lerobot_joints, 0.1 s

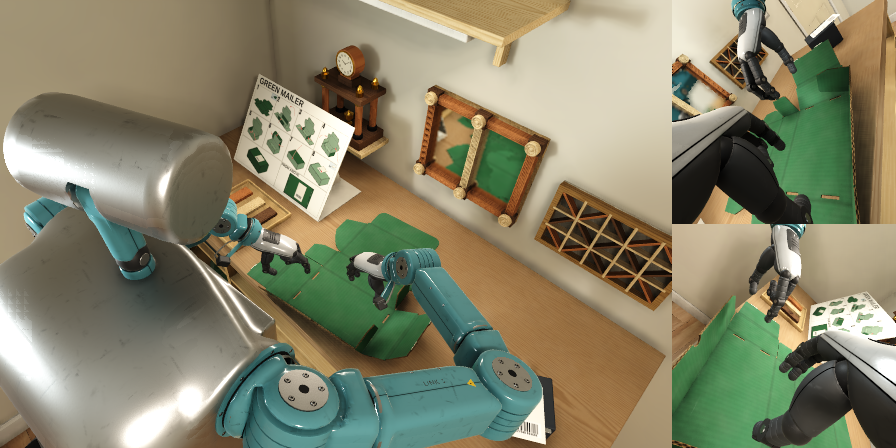R joints 67 37 -86 97 84 -43 -25, 437 -55 135, 2 7 -100, 22 97 7, 65, tips 15 8 124, 21 89 125, 4 89 125. L joints 4 31 -23 124 41 -64 -14, 371 124 113, 11 -12 -99, -64 75 -17, 42, tips 15 -10 117, 15 -90 125, 6 -43 75. Torso joints 443. Base. Camera -79 -398 1000, 53 44 -73, 64 -77 0
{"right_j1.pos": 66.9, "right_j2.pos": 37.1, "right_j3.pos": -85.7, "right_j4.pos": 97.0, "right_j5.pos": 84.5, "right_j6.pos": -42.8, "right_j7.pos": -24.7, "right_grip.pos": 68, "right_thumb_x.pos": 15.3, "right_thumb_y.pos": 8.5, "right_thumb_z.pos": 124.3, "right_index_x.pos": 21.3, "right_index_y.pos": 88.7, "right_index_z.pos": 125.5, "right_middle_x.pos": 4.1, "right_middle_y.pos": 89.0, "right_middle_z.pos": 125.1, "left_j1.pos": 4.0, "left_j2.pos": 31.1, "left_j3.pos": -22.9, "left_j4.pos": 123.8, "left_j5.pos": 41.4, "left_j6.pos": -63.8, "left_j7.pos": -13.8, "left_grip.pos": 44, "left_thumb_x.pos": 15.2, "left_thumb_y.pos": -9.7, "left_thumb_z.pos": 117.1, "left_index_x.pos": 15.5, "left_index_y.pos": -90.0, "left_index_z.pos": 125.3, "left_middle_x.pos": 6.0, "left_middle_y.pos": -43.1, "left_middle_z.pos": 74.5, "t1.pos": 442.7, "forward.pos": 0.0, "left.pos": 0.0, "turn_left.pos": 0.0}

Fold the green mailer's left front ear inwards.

{"right_j1.pos": 66.5, "right_j2.pos": 34.1, "right_j3.pos": -86.5, "right_j4.pos": 95.0, "right_j5.pos": 81.7, "right_j6.pos": -42.4, "right_j7.pos": -22.1, "right_grip.pos": 49, "right_thumb_x.pos": 15.3, "right_thumb_y.pos": 15.5, "right_thumb_z.pos": 124.3, "right_index_x.pos": 21.3, "right_index_y.pos": 76.7, "right_index_z.pos": 125.5, "right_middle_x.pos": 4.1, "right_middle_y.pos": 77.0, "right_middle_z.pos": 125.1, "left_j1.pos": -0.2, "left_j2.pos": 32.2, "left_j3.pos": -22.0, "left_j4.pos": 125.6, "left_j5.pos": 40.0, "left_j6.pos": -61.1, "left_j7.pos": -13.7, "left_grip.pos": 33, "left_thumb_x.pos": 15.2, "left_thumb_y.pos": -14.7, "left_thumb_z.pos": 108.1, "left_index_x.pos": 15.5, "left_index_y.pos": -78.0, "left_index_z.pos": 107.3, "left_middle_x.pos": 5.9, "left_middle_y.pos": -43.1, "left_middle_z.pos": 74.4, "t1.pos": 442.7, "forward.pos": 0.0, "left.pos": 0.0, "turn_left.pos": 0.0}
